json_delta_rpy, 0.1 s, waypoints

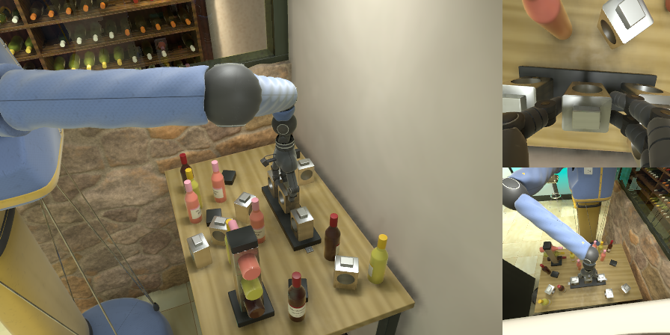R 829 -134 131, 0 -1 -100, 0 100 -1, 62, tips 0 -42 176, 15 42 178, -15 42 178. Base. Camera 465 -1069 1010, 20 77 -61, 95 -31 -8

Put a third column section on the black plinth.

{"arm": {"position": {"x": -0.4, "y": -0.5, "z": -7.7}, "rotation": {"roll": 0.0, "pitch": 0.0, "yaw": 0.1}, "grip": 0.31, "thumb": {"thumb_x": 0.0, "thumb_y": 21.8, "thumb_z": -5.0}, "index": {"index_x": 0.0, "index_y": -16.8, "index_z": -3.0}, "middle": {"middle_x": 0.0, "middle_y": -17.7, "middle_z": -3.0}}}
